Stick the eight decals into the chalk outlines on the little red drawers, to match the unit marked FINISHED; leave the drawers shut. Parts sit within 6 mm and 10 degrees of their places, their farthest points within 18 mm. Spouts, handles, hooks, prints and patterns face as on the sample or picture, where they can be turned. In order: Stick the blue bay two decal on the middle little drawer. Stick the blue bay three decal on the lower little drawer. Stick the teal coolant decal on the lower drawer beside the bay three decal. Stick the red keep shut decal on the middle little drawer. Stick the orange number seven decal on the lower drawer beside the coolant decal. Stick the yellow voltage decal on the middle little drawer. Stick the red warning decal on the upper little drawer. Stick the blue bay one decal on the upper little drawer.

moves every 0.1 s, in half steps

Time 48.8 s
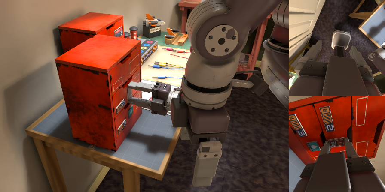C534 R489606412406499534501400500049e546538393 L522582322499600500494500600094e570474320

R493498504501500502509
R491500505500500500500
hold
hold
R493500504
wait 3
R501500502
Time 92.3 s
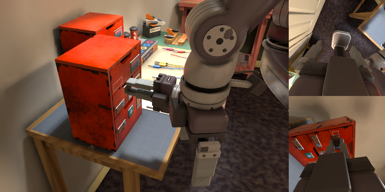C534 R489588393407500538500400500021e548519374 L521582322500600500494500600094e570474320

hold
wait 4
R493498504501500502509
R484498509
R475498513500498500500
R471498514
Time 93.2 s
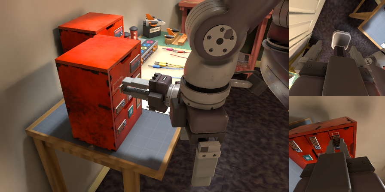C534 R485588395407500537500400500021e546520376 L521582322500600500494500600094e570474320

R477498512
R486500509
R493500504
R493498504
hold
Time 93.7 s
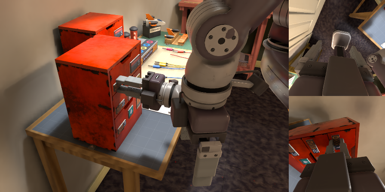C534 R482588396407500537500400500021e544520379 L522582322499600500494500600094e570474320

R491498505
hold
R491498505498500501510
R491498505498500501509
R493500504500500500500
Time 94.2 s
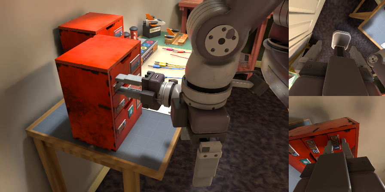C534 R482588396407500537500400500031e544520379 L522582322499600500494500600094e570474320

hold
hold
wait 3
R493500504501500502483
hold
R491496505
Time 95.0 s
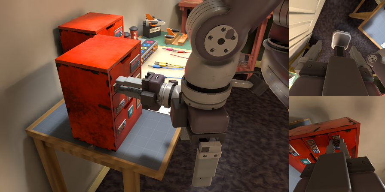C534 R482588396407500537500400500021e544520379 L522582322499600500494500600094e570474320

hold
R495496504
R499496503499498503490
R508496499
R519496494500500500500
R530498490
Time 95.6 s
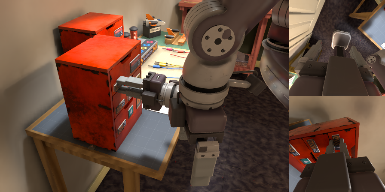C534 R483588396407500537500400500021e545520378 L521582322500600500494500600094e570474320

R534498489
R526498489
R517498494
R510498499
hold
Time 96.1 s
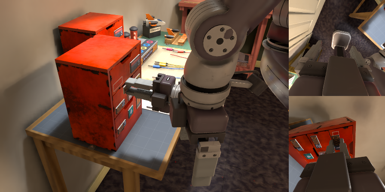C534 R489588393407500537500400500021e548519374 L521582322500600500494500600094e570474320

hold
hold
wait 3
R505500503499500496500
R510500505494500489500
R517500513492500482500
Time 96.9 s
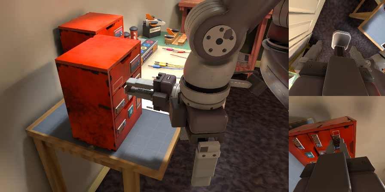C534 R490588394407504537496400502021e548517374 L521582322500600500494500600094e570474320

R524504522489500474500
R532508532486498471500
R537514541482496470500
R543520553480494471500
R548524564480494471500
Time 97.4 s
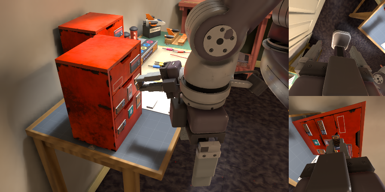C534 R498592403411534531470406515021e550503385 L521582322500600500494500600094e570474320

R551530572480494473500
R552536575483496474500
R553538579487498475500
R554540581491498473500
R552542582496500474500
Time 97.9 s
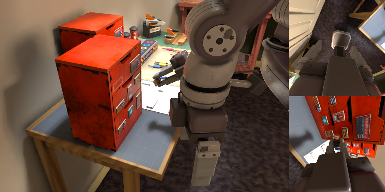C534 R513602424422559521446420527021e547500411 L521582322500600500494500600094e570474320

R552544582498504473500
R550544582499506473500
R550546582503506472500
R550548582505506469500
R550548582504506467500
